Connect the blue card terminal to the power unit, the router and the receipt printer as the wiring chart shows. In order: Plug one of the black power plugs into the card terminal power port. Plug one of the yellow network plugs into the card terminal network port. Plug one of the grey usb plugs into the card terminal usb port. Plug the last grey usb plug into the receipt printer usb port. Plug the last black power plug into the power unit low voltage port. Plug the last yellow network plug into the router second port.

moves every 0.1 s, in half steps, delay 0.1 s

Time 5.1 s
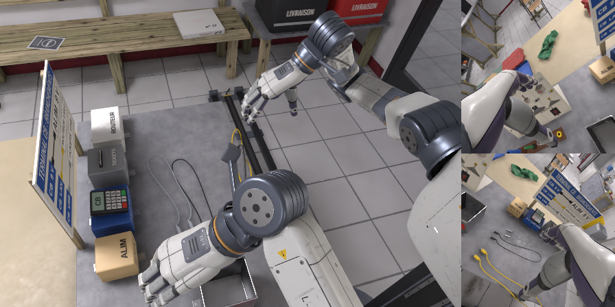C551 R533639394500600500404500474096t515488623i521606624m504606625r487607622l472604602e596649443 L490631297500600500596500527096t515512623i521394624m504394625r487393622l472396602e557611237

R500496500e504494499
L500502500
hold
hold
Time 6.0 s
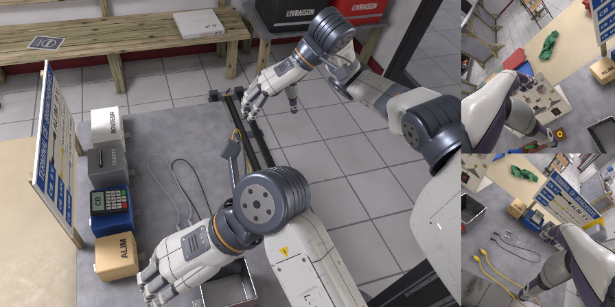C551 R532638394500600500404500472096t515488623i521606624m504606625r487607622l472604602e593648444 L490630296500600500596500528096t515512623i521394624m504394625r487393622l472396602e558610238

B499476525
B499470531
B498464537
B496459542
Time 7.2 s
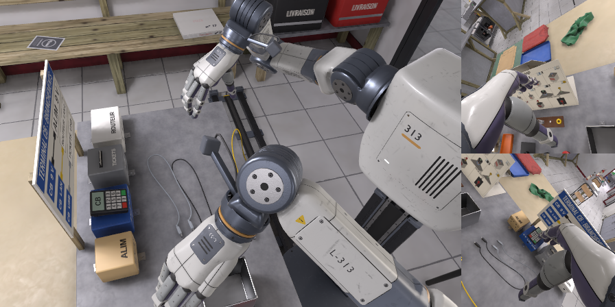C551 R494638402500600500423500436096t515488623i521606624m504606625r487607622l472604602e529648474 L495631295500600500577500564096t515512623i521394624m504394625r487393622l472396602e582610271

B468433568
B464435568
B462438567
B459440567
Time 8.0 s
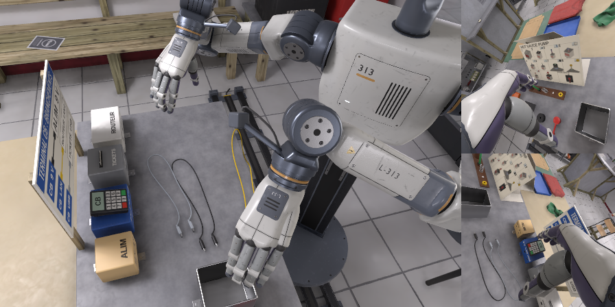C551 R478639409500600500453500412096t515488623i521606624m504606625r487607622l472604602e483648489 L519631311500600500546500589096t515512623i521394624m504394625r487393622l472396602e611610322

B459463554
B461467550
B463472545
B467477540
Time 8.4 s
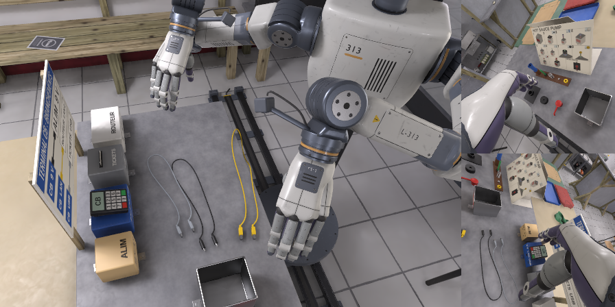C551 R477639411500600500468500405096t515488623i521606624m504606625r487607622l472604602e471648491 L533630321500600500532500595096t515512623i521394624m504394625r487393622l472396602e622610345

B470481536
B475485531
B480488524
B485492518
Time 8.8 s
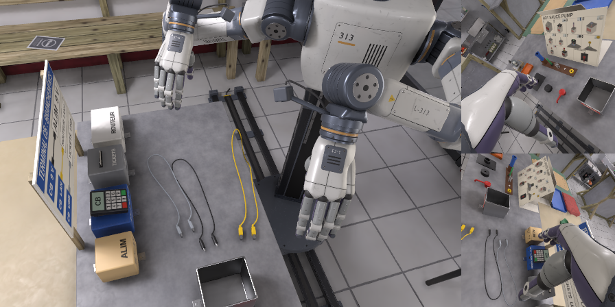C551 R479638413500600500478500403096t515488623i521606624m504606625r487607622l472604602e465648491 L544630329500600500522500598096t515512623i521394624m504394625r487393622l472396602e629610360

B490495512
hold
hold
hold
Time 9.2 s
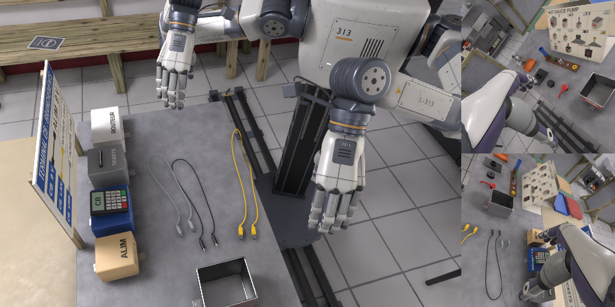C551 R480638413500600500481500402096t515488623i521606624m504606625r487607622l472604602e464648491 L547630331500600500519500598096t515512623i521394624m504394625r487393622l472396602e631610364

hold
hold
hold
hold
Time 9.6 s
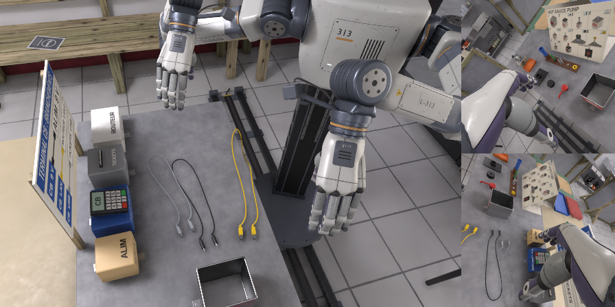C551 R480639412500600500480500402096t515488623i521606624m504606625r487607622l472604602e464648491 L547631330500600500519500598096t515512623i521394624m504394625r487393622l472396602e630610364

Ri499500500m500490500r500497501
Ri497500500m500466493r500476499l501488505
Ri495500500m501445471r501442481l504457504
Ri495500500m502451457r502440455l507437481
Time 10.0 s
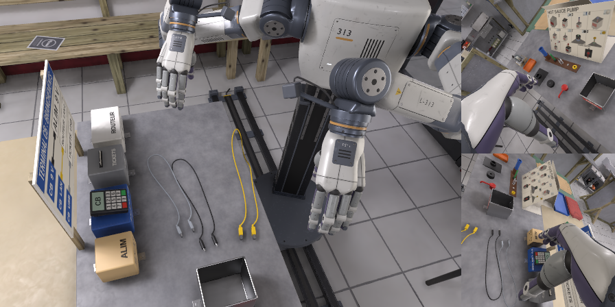C551 R480639412500600500480500402092t515488623i519606624m504583622r487591622l473597606e464648491 L547631330500600500519500598096t515512623i521394624m504394625r487393622l472396602e630610364

Rm502473461r503462450l506450456
Rm501492479l503478459
Rm501498493r501499489l500499477
Rm500499495r500500498l500500494
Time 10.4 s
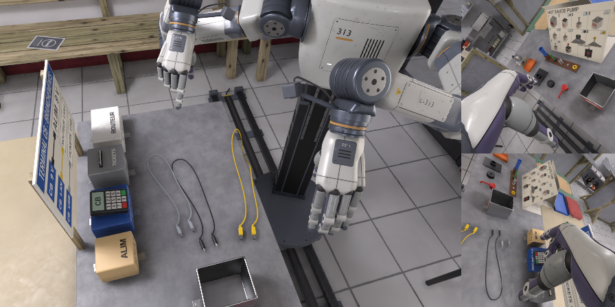C551 R480639413500600500480500402072t515488623i515605624m506544579r490540571l479538566e464648491 L547631331500600500519500598096t515512623i521394624m504394625r487393622l472396602e630610364

Rm500500496r500500496l500500495
Re502508492
Rr500500498l501500498e501514484
Rr500500499l501500499e502518478
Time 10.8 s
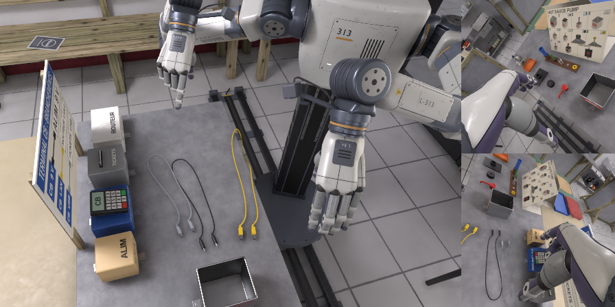C551 R480638412500600500481500402072t515488623i515605624m506544574r490540567l478539560e464650489 L547630330500600500519500598096t515512623i521394624m504394625r487393622l472396602e630610364

R500502498t500507502i500488502e502520478
R501506494500504500500t500512501i500483498e503516482 L504502499500504502500
R502514488500508500500t500511501i500484496e504512489 L509504496500508502500
R505524476500512500500t500510499i500487487 L516506493499514504500
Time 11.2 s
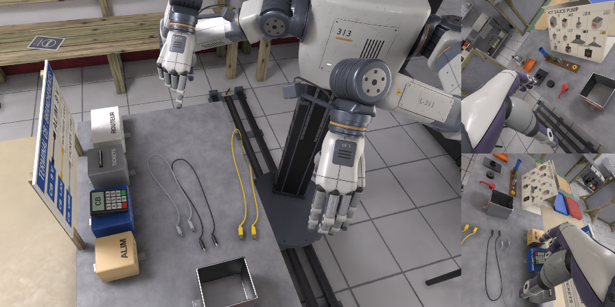C551 R480639412500600500479500402056t515497625i515590624m506544574r490540567l479539560e465653486 L548631330499600500521501598096t515512623i521394624m504394625r487393622l472396602e632611363

R507534467498516498500t500509494i501488485 L522508490499522506500
R510544461498520498500t500512487i501490488 L529512487498528508500
R512548460498522500500t500512484i501490495 L534516484498532508500
R512552458498524500500t501511487i501491499 L538518481498538510500
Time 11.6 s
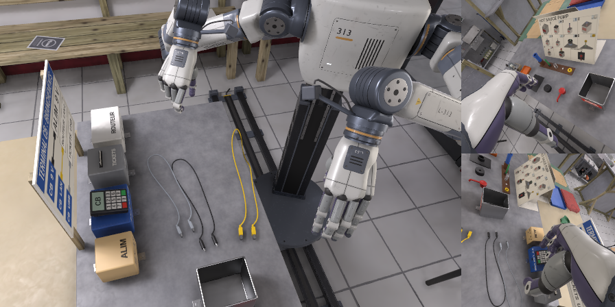C551 R482649404501600499465499406032t516513613i516574608m506544574r490540567l479539560e465653486 L553633328494600499540503592096t515512623i521394624m504394625r487393622l472396602e643616362

R515556456498522500500t501512493i501493500 L543518480498542510500
R518560453498522498500t501510498i501495500 L547520479498546512500
R520564451498522498500i500499500 L547522477498550512500
R522566451498522500500t500502499i501495498m500500499r500501498l500501499 L550524475497550514500
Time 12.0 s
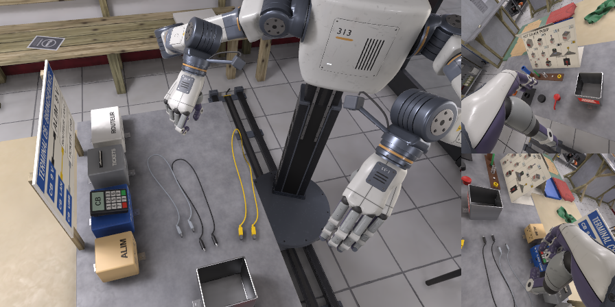C551 R485659395502600498452499412017t517524607i517567608m506544574r490540567l479539560e462648484 L561637324488599500564508576096t515512623i521394624m504394625r487393622l472396602e659625362

R522570451498522500500t500499500i500498500m500499500r500500499l500501500 L552524474497552514500
R521572453498522498500t500502500i500498500m500500501 L552524476497552514500
R523576454498522498500t501503500m500500501l500500501 L550524475498552512500
R527578454498522500500t501504500 L548524475496550511500
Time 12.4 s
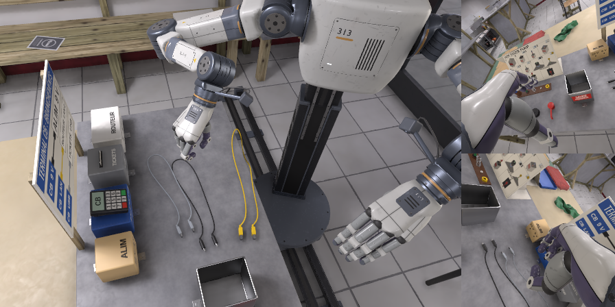C551 R490676384503600497437499423013t517527607i518565608m506543575r490540566l479540559e462650474 L573642318478597505589517543096t515512623i521394624m504394625r487393622l472396602e668633365

R527580454498522500500t501506497i501493497m500500498r500501499l500500499 L548522475495550513500
R527582454498522498500t500501500i500499500m500500499r500501500l500499500 L547522477498548512500
R527584456498522498500t500505498i501495498m500500498r500500499l500500499 L543518478498544512500
R524584460498522500500t500499501i499503501m500500501r500500501l500500501 L536518481496540509500
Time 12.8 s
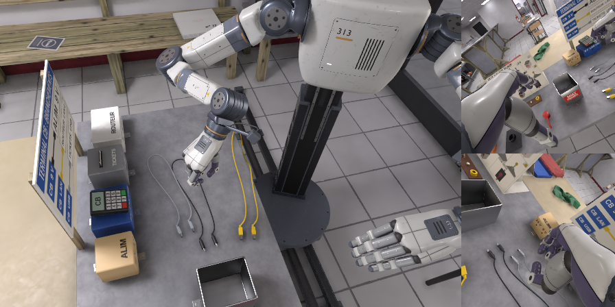C551 R495691375504600495426499432007t518530605i518562607m506543573r490541565l479539559e472667463 L581646314473596511596525514096t515512623i521394624m504394625r487393622l472396602e667636366

R523586464498522500500 L532516482496536507500
R521586467498520500500 L527512485497530505500
R520586469498520500500i500502501 L520510490499524506500
R520586471498522498500 L516506493499516504500
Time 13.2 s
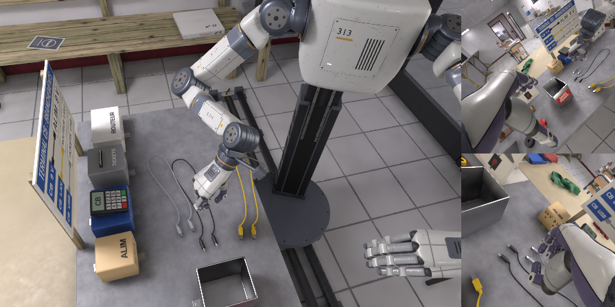C551 R500709367503600494417499445009t518530606i518564607m506543574r490540566l478539560e483678457 L588649311470594516594531490096t515512623i521394624m504394625r487393622l472396602e662635364

R520586473498522498500e547536477 L509504496500510502500
R516582479498518500500
R513574484498514500500
R508556489500510500500 L500500500
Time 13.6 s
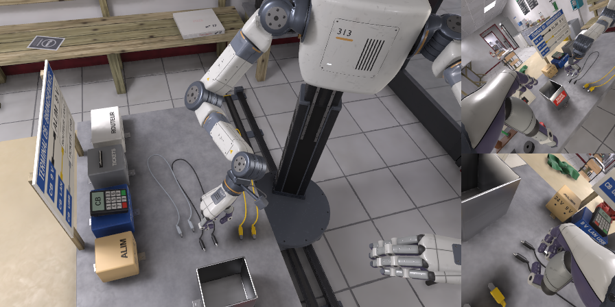C551 R503727362504600492410500457009t518530606i518565608m506543574r490540566l478539560e492685453 L589650310470594518593533484096t515512623i521394624m504394625r487393622l472396602e660634364

R504536493500508500500
R503516496
hold
hold
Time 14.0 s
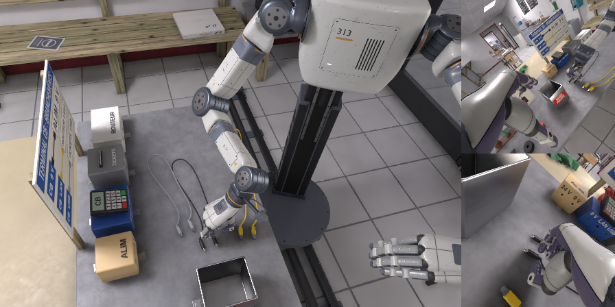C551 R504734361504600492408500461009t518530606i518565608m506543574r490540566l478539560e495686452 L589650310470594517593533484096t515512623i521394624m504394625r487393622l472396602e660634364

hold
R493504505
R486508507
R478514510
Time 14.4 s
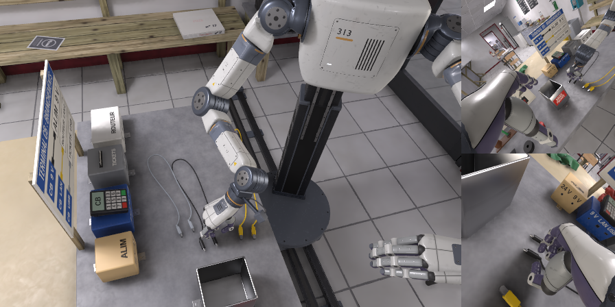C551 R503735362504600492408500461009t518530606i518565608m506543574r490540566l478539560e494686453 L589650310470594517593533484096t515512623i521394624m504394625r487393622l472396602e660634364

R475518511
R482522511
R491522506
R498518502
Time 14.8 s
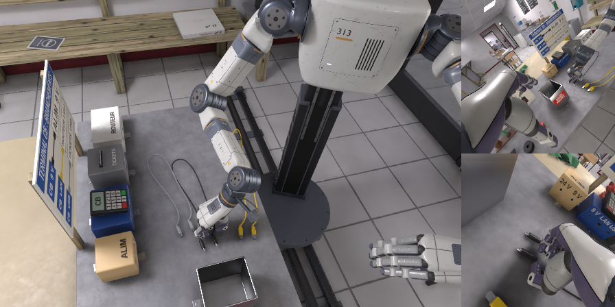C551 R499739364504600492408500461009t518530606i518565608m506543574r490540566l478539560e493686456 L589650310470594517593533484096t515512623i521394624m504394625r487393622l472396602e660634364

R500516500
hold
R500504500
R500502500500498500500
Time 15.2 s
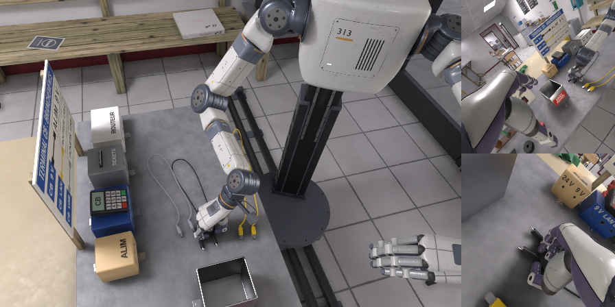C551 R499741363503600492408500461009t518530606i518565608m506543574r490540566l478539560e494686456 L589650310470594517593533484096t515512623i521394624m504394625r487393622l472396602e660634364

Rt500504500i500495500
R500502500500500500500 L500500500
Rt500504500i501495500e495496497
Ri501495500
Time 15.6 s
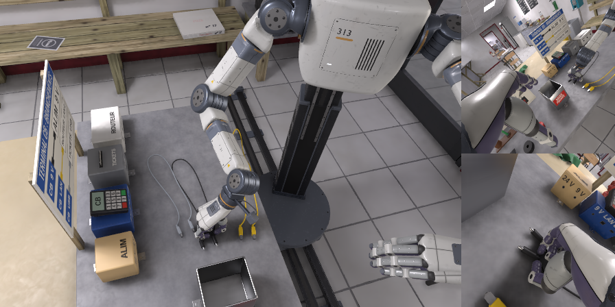C551 R499741363503600492408500461004t518533606i518561608m506543574r490540566l478539560e493686456 L589650310470594517593533484096t515512623i521394624m504394625r487393622l472396602e660634364

Ri501495500
Rt500497501i500495500
Ri500495500
Rt500497500i501495499
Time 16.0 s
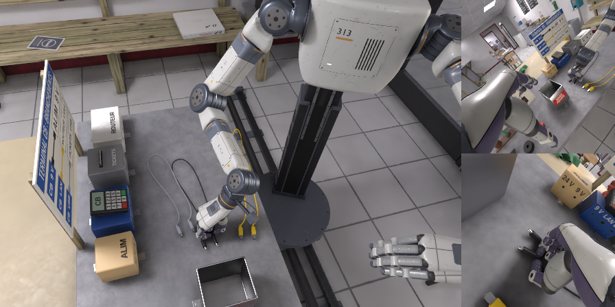C551 R499741363503600492408500461002t518532607i519556608m506543574r490540566l478539560e493686456 L589650310470594517593533484096t515512623i521394624m504394625r487393622l472396602e660634364

Ri501495499
Ri501495499
Ri500498500
Rt501508497i501495496m500500499r500500499l500500499
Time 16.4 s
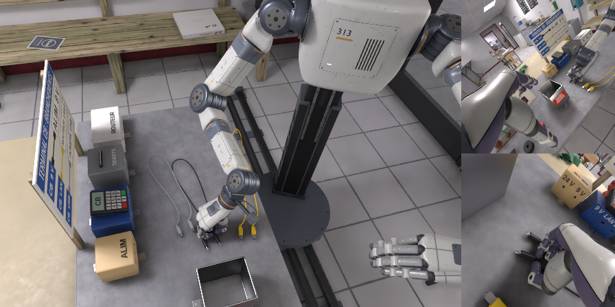C551 R499741363503600492408500461002t518531606i520551608m506543574r490540566l478539560e493686456 L589650310470594517593533484096t515512623i521394624m504394625r487393622l472396602e660634364

Rt501516493i502489492m500500497r500500497l501500497
Rt502521489i503484488
R500498500m500500497r500500497
R500496500t503519489i503484488m500500497r500500497l501500497
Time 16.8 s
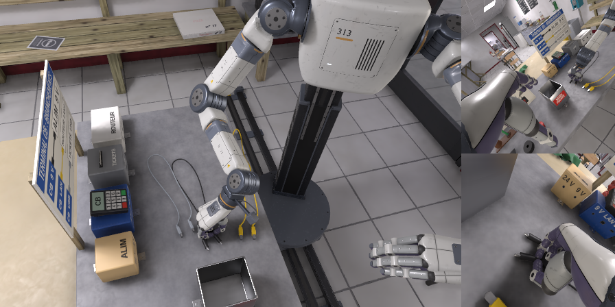C551 R499741363503600492408500461000t517535606i520550606m506543571r490540563l479539557e493686456 L589650310470594517593533484096t515512623i521394624m504394625r487393622l472396602e660634364

R500488500m500500497
R500480500m500500497r500500497
R500472500i503483488m500500497r500500497l500500498
R500464500
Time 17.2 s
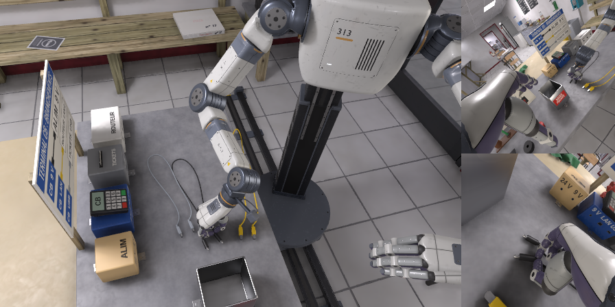C551 R499737364503600492408500461000t516536606i520550606m506543567r491540560l479539554e492685456 L589650310470594517593533484096t515512623i521394624m504394625r487393622l472396602e660634364

R500462500t504519489i504483488m500500497r499501497l500500498
R500470500
R500482500
Rt504520488i504483487m500501498r500501499l500501499
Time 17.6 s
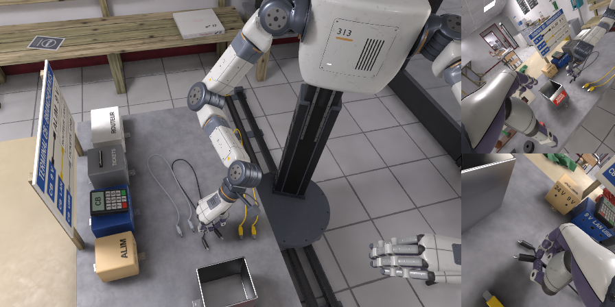C551 R499731364503600492408500461000t516535606i520549607m507544564r490541557l479540552e491684455 L589650310470594517593533484096t515512623i521394624m504394625r487393622l472396602e660634364

R500498500
hold
Rr500501499l500501499
R498496500498504498500
R494490501497512495500
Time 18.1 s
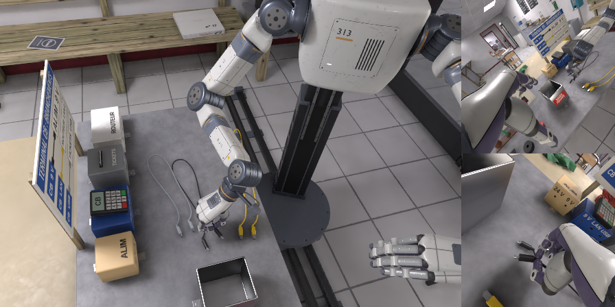C551 R499731364503600492408500461000t516535606i520549607m507545563r490542556l478541551e491684455 L589650310470594517593533484096t515512623i521394624m504394625r487393622l472396602e660634364

R487480506496526491500
R480470510493540484500
R473466513489550482500e508506502
R466466516488556479500
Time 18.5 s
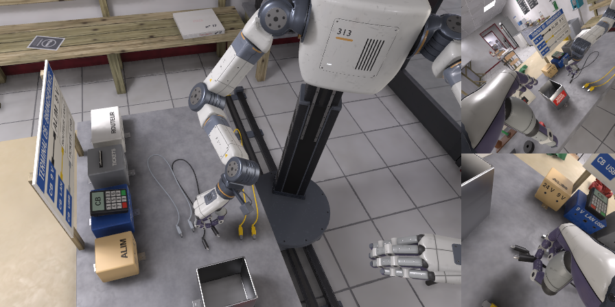C551 R496726365510598486402507482000t516535606i520549607m507545563r490542556l478541551e493685456 L589650310470594517593533484096t515512623i521394624m504394625r487393622l472396602e660634364

R464472517488558477500
R462476519488560477500
R462482519488558477500
R460486519488558479500
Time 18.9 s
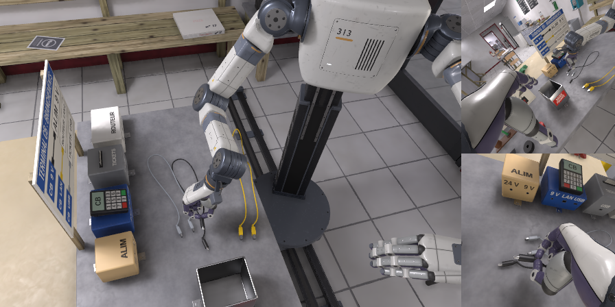C551 R489720368516594471405523523000t516535606i520549607m507545563r490542556l478541551e497688456 L589650310470594517593533484096t515512623i521394624m504394625r487393622l472396602e660634364

R459492520488560477500e520512500
R459498520488558477500e520510500
R460504519488558477500e523512496
R460508517488558479500
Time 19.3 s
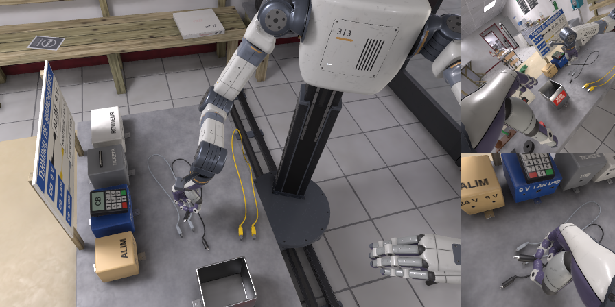C551 R480718372516588455428541556000t516535606i520549607m507545563r490542556l478541551e502691457 L589650310470594517593533484096t515512623i521394624m504394625r487393622l472396602e660634364

R462512515488558479500
R464516515488558477500
R467522512488560477500
R469526510490558478500
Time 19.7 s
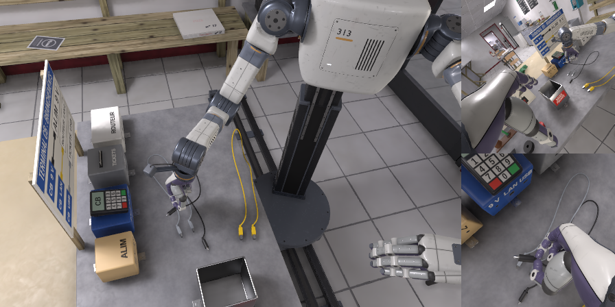C551 R471721374508581442466557575000t516535606i520549607m507545563r490542556l478541551e509694454 L589650310470594517593533484096t515512623i521394624m504394625r487393622l472396602e660634364

R470530506490554480500e524504484
R471534502491548482500e517502485
R474530499492538488500
R480522498495524493500
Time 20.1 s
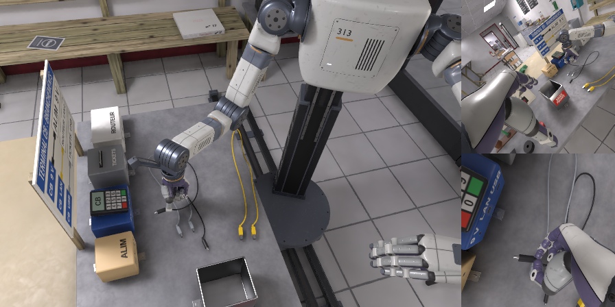C551 R465727375496577436504564576000t516535606i520549607m507545563r490542556l478541551e513694450 L589650310470594517593533484096t515512623i521394624m504394625r487393622l472396602e660634364

R488512498
hold
R498500500500500500500
hold
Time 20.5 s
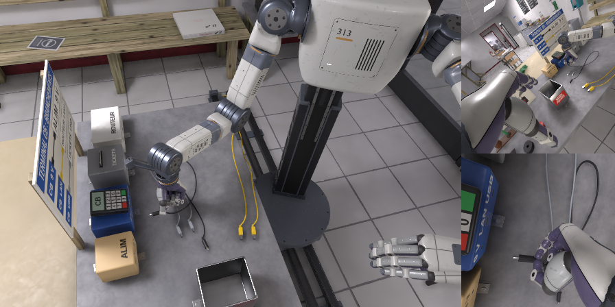C551 R462730375493576435511565575000t516535606i520549607m507545563r490542556l478541551e513694449 L589650310470594517593533484096t515512623i521394624m504394625r487393622l472396602e660634364

hold
R488504498500502500500
R474510495500504500500
R461514492500506500500
R457514491
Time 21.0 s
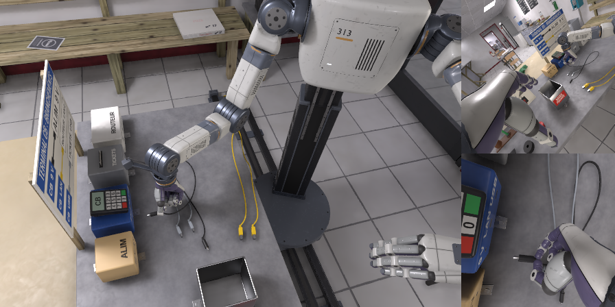C551 R459731374492576435512565575000t516535606i520549607m507545563r490542556l478541551e511693447 L589650310470594517593533484096t515512623i521394624m504394625r487393622l472396602e660634364

R465508493500502500500
R478504496
hold
hold
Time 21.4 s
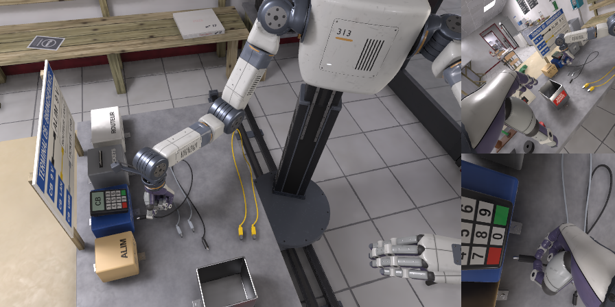C551 R452733373491576435514565575000t516535606i520549607m507545563r490542556l478541551e507691445 L589650310470594517593533484096t515512623i521394624m504394625r487393622l472396602e660634364

hold
R500500500
hold
R496500499
R493500496500502502500
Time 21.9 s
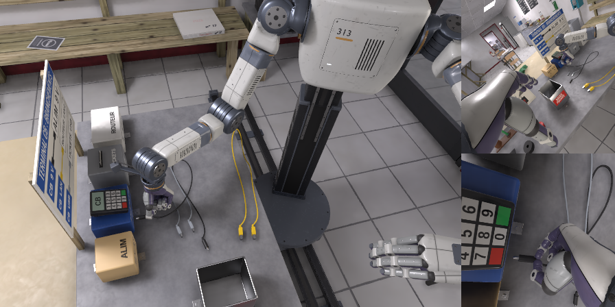C551 R452733373491576435513565575000t516535606i520549607m507545563r490542556l478541551e507691445 L589650310470594517593533484096t515512623i521394624m504394625r487393622l472396602e660634364

R491500496
R492500498
R490500498
R490500498
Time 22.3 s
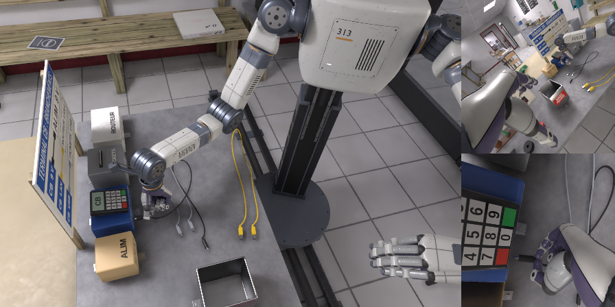C551 R450733372490576435514566574000t516535606i520549607m507545563r490542556l478541551e506690444 L589650310470594517593533484096t515512623i521394624m504394625r487393622l472396602e660634364

R490500498
R490500498
R486498497
R482496497
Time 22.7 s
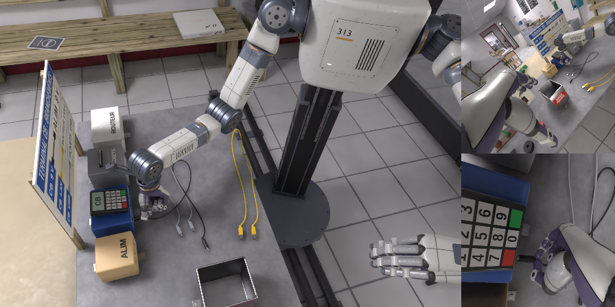C551 R449733372490576435514565574000t516536606i520549607m507545563r490542556l478541551e505689443 L590650310470594517593533484096t515512623i521394624m504394625r487393622l472396602e660634364

R480498496
R478498496
R476498495
R474498495
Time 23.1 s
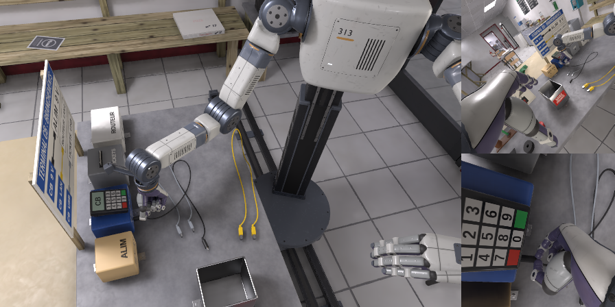C551 R447732371490576435514565574000t516536606i520550607m507545563r490542556l478541551e504688442 L590650310470594517593533484096t515512623i521394624m504394625r487393622l472396602e660634364

R478500496
hold
hold
hold
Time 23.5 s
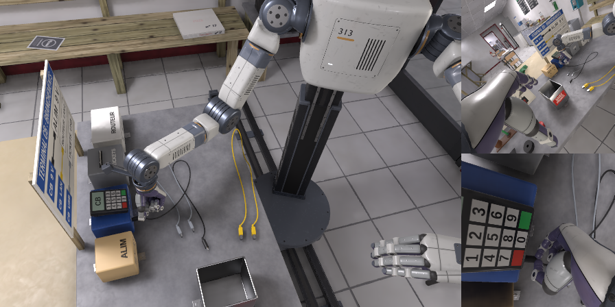C551 R447733371490576435514565575000t515536606i519550607m507545563r490542556l478541551e504688442 L590650310470594517593533484096t515512623i521394624m504394625r487393622l472396602e660634364

R484498497
R488498498
R494498499
R500498500r500501500
R502498500t504514491i503489491m500500502r500500502l500499501
